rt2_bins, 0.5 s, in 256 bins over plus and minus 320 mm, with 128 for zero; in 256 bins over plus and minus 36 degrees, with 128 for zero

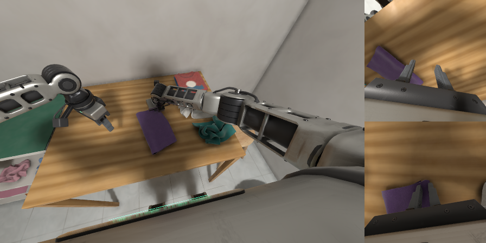R 587 27 19, 43 16 -89, 25 -97 -5, 17. L 433 230 140, 0 0 -100, 64 77 0, 50. Base. Head -12 55. Camera 110 -15 542, 56 -12 -82, -21 -98 0

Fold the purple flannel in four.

0 127 131 128 129 129 128 250 128 128 128 128 128 128 139 128 128 128 128 128
